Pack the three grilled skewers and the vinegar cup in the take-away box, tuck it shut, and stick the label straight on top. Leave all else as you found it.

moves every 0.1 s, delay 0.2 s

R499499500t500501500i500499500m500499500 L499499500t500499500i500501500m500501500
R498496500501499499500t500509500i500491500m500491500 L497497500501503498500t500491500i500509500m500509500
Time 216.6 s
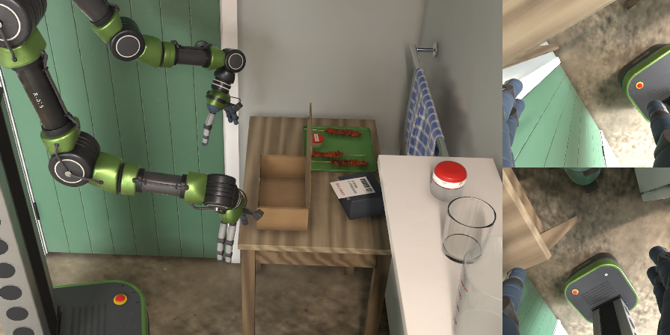C538 R489813577503600501465502406126t500425646i512574647m488574647e397737564 L474813703500600500442500419126t500575645i512426647m488426647e409725691

R497492501502499498500t500512500i500488500m500488500 L495493500502507495500t500488500i500512500m500512500
R495486502503498497500t500511500i500489500m500489500 L491487499504515491500t500489500i500511500m500511500
R494482503504497496500t500510499i500490499m500490499 L487481500506522486500t500489500i500511500m500511500
R493476503506496494500t500511500i500489500m500489500 L484476500508529484500t500489500i500511500m500511500
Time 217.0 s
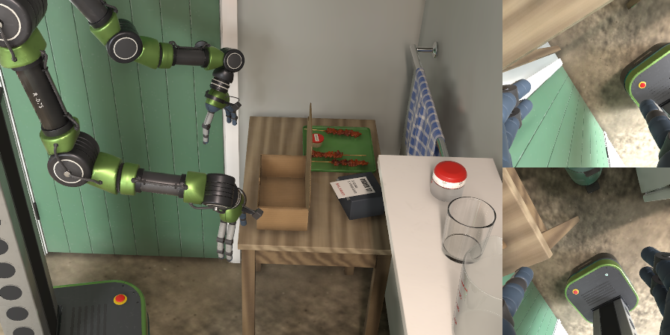C538 R489811577505600503466504406108t500436646i512562647m488562647e395737564 L474811703505600501436504423110t500564646i512437647m488437647e404727689

R491472504507495493500t500511500i500489500m500489500 L482474500509532482500t500489500i500511500m500511500
R490468505508494492500t500512500i500488500m500488500 L482472500510534483500t500489500i500511500m500511500
R490466506508494492500t500511500i500489500m500489500 L482472501511535484500t500489500i500511500m500511500
R490465506508494492500t500511500i500489500m500489500 L483472501512536486500t500489500i500511500m500511500
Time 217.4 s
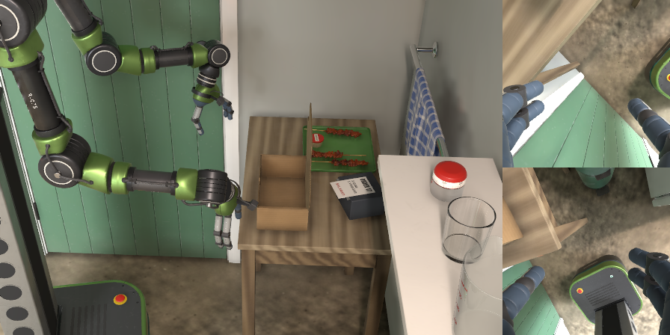C538 R486802579512599510471513405083t500449646i512549647m488549647e389738564 L469804704525597505417524449084t500551646i512450647m488450647e388735683

R490464506509494492500t500511500i500488500m500488500 L483472501512536487500t500489500i500511500m500511500
R490464506509493491500t500502500i500498500m500498500 L483472501512536489500t500489500i500512500m500512500
R490465506508493491500t500511498i500492499m500492499 L483472502513536491500t500488500i500512500m500512500
R490466506507493490500t500502500i500499500m500499500 L482472502514537493500t500497499i500503499m500503499
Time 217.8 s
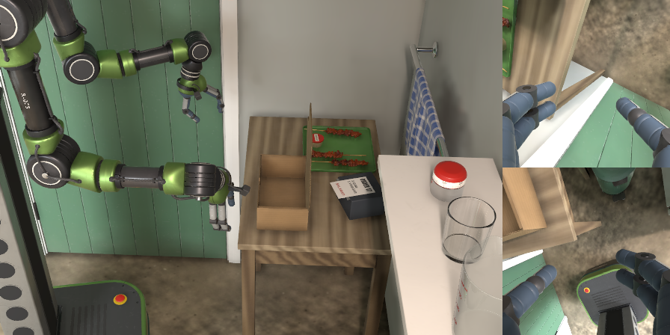C538 R484791581520596520480525405059t500461646i512537647m488537647e383738565 L464794704542591504410542489058t500538646i512463647m488463647e374738678

R490466506507493490500t500510498i500492499m500492499 L483472502515537494500t500488497i500509498m500509498
R490467506507493490500t500500501i500499500m500499500 L483471501516537496500t500498500i500502500m500502500
R490467506507493490500t500508499i500494499m500494499 L483471501517536498500t500489498i500508499m500508499
R490468505507493490500t500498501i500500501m500500501 L483470501518535500500t500501501i500501501m500501501
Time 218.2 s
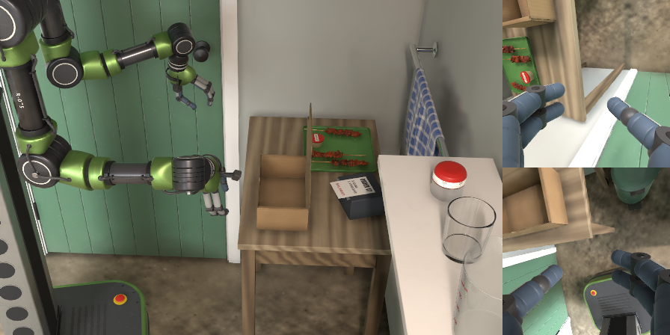C538 R481781583528592529489533406049t500467645i512533646m488533646e379738565 L460786705549587499416547528041t500529644i512471646m488471646e366738676

R491468505506493490500i500501500m500501500 L483470501519535501500t500494499i500505499m500505499
R491469505506493490500 L483469501520534503500t500504501i500499501m500499501
R491469505506493490500i500501500m500501500 L483469501522534505500t500503501
R491469505506493490500 L483468501523532507500
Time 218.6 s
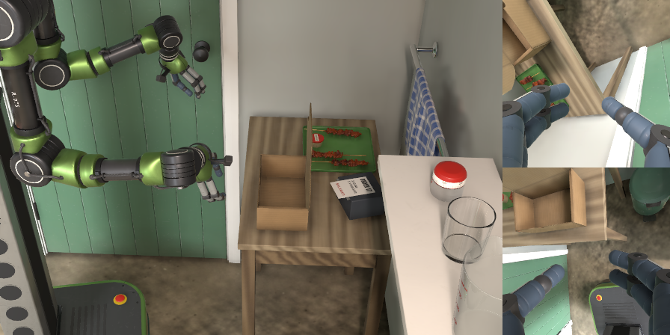C538 R478771585535586537501540408048t500467645i512532647m488532647e375738566 L455777705549587497436538566032t500524644i512475646m488475646e358738674

R491470506505493490500 L483468500524531509500
R491473505505494490500 L483468500525529510500i500499500m500499500
R493476504504494491500 L482468500525528512500
R494480503504495493500 L484472500523524511500
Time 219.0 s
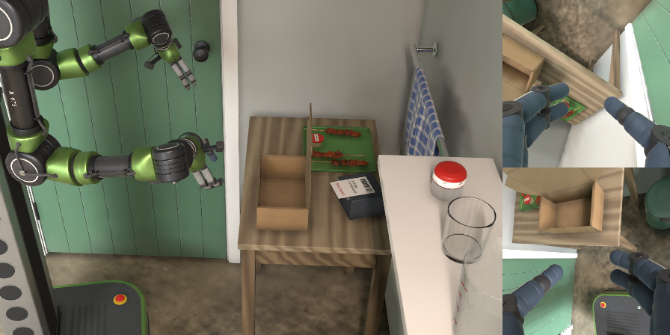C538 R476760587542578546514545412049t500466646i512533647m488533647e372738567 L448765705540591505467509594038t500528646i512474647m488474647e350738673

R495483503503496494500 L487477500519518509500
R496488502 L491485500513512506500
L495491500
R498497501501499499500
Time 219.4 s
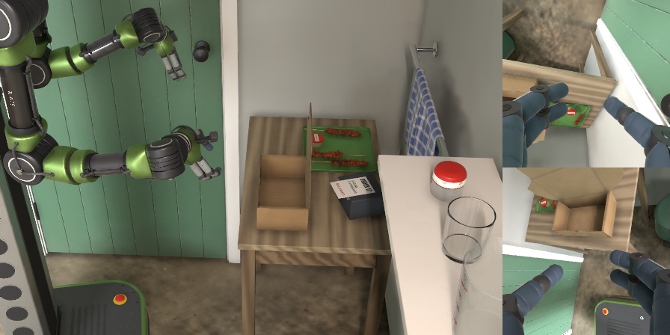C538 R474754588545574551521547414049t500466646i512533647m488533647e372738567 L444758706533593517488486598038t500528646i512473647m488473647e347737674

hold
hold
hold
hold
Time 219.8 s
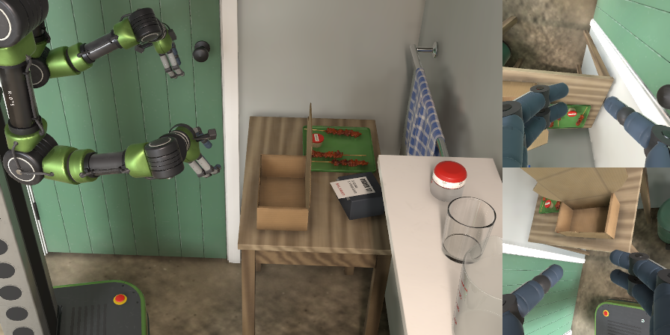C538 R474753588545572552522547415049t500466646i512533647m488533647e371738568 L444756706532593519492482598038t500528646i512473647m488473647e346737674

hold
R498499500
L498499500
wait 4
B506504496
B515511489
L500501501 B526518481
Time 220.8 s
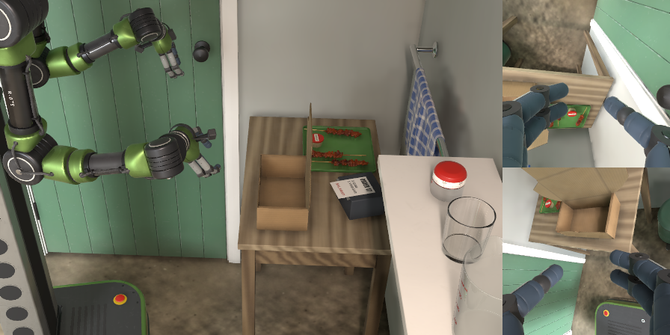C538 R474753588545572552522547415049t500466646i512533647m488533647e371738568 L444756706532593519492482598038t500528646i512473647m488473647e346737674

L503503504500500501500 B535524475
B543529469
B549533465
B553535462
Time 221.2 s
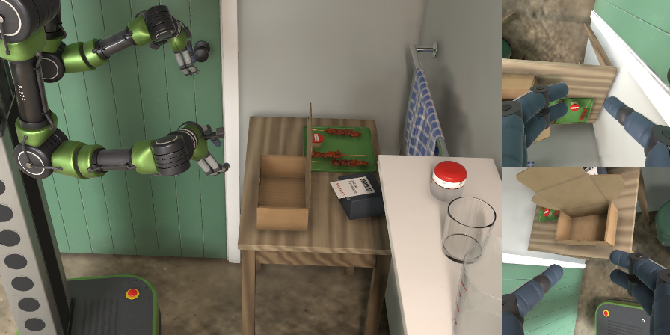C538 R484753591549572549516547413049t500466646i512533647m488533647e380738578 L462756710534593517499482598038t500528646i512473647m488473647e363737686

B554537460
B554536460
R498499499 L499499499 B552535462
B548532466
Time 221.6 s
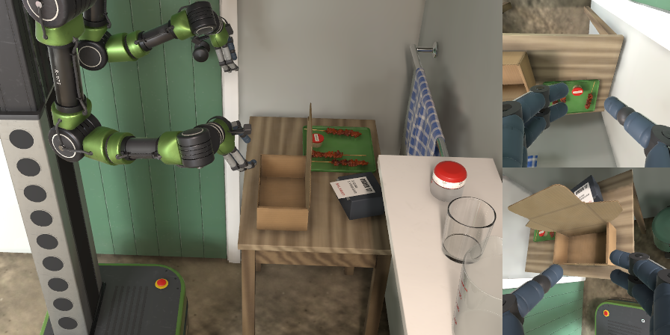C538 R501753594554572542506547412049t500466646i512533647m488533647e397738593 L494757715535593513511482598038t500528646i512473647m488473647e392737702

B542528470
B534523475
B525517481
B514511489
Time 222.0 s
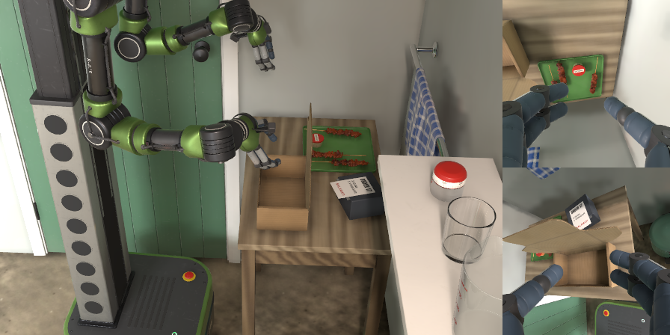C538 R516753595558573537498547412049t500466646i512533647m488533647e411738603 L519757717536593510520482596038t500528646i512473647m488473647e416737713

hold
hold
hold
hold
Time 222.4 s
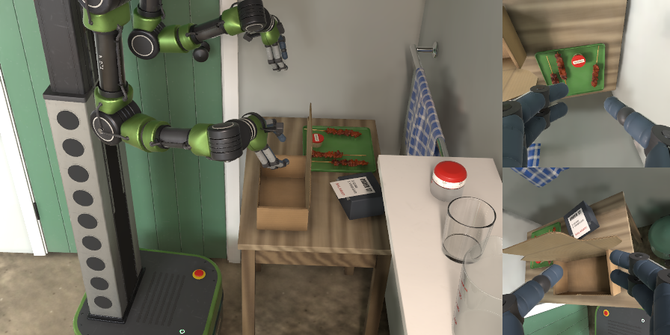C538 R518753595559573536496547412049t500466646i512533647m488533647e413738606 L524757716536593509522482596038t500528646i512473647m488473647e421737715

hold
hold
hold
hold
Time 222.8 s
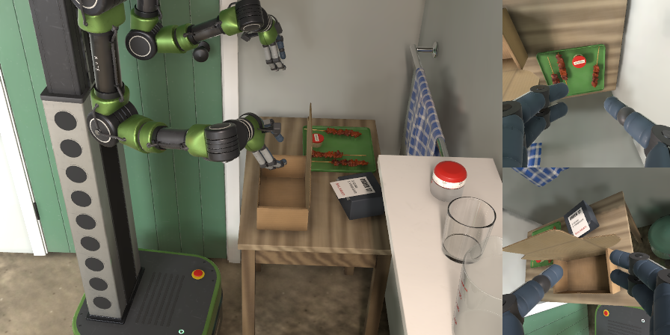C538 R518753595559572536496547412049t500466646i512533647m488533647e413738605 L524757716536593509522482596038t500528646i512473647m488473647e421737714

hold
hold
R499502500 L499502500
R500507500e501507499 L500507500e501507500
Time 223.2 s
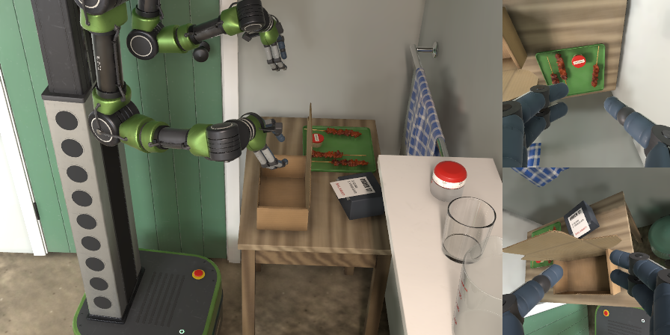C538 R518753595559572536496547412049t500466646i512533647m488533647e414738606 L523756716536593509522482596038t500528646i512473647m488473647e421737715

R500514500e501515500 L500515500e501515500
R500522500e500523500 L499522500e500523500
R499529500e499526500 L499529500e499526500
R499532500e499527501 L499532500e498527500
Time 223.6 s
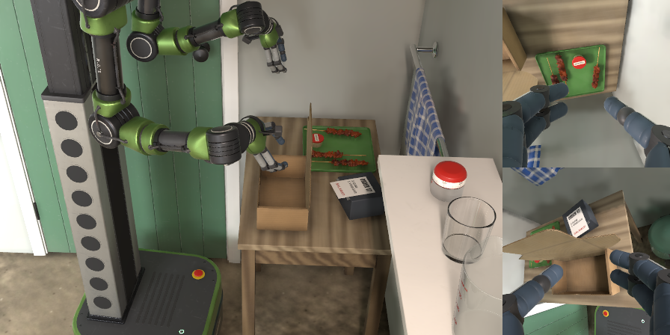C538 R518757595559572536496547412049t500466646i512533647m488533647e414742605 L524761716536593509522482596038t500528646i512473647m488473647e421740715

R498531501e499527501 L499531501e499527500
R499528501e499527500 L499529501e499527500
R499526501e500527500 L499526501e500527500
R499525500e500527500 L499526500e500527500
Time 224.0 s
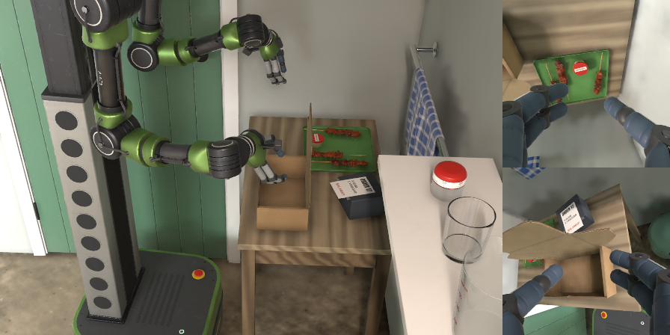C538 R518767595559572536496547412049t500466646i512533647m488533647e413750606 L524771716536593509522482596038t500528646i512473647m488473647e421749715

R499526500e500527500 L499526500e500527500
R499526500e500527500 L499526500e500527500
R499526500e500527500 L499526500e500527500
R499526500e500527500 L499526500e500527500
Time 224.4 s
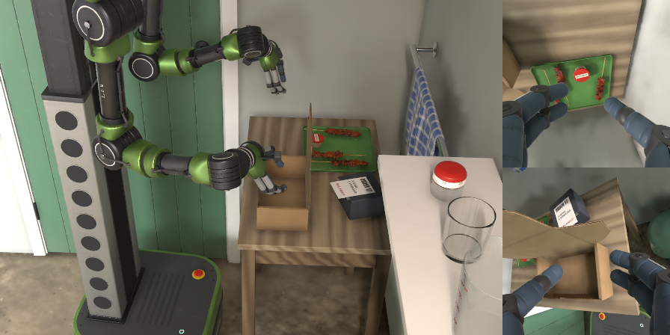C538 R518776595559572536496547412049t500466646i512533647m488533647e413759606 L524780716536593509522482596038t500528646i512473647m488473647e420758715

R499526500e500527500 L499526500e500527500
R499526500e500527500 L499526500e500527500
R499525500e500527500 L499525500e500527500
R499522500e501527500 L499522500e501527500
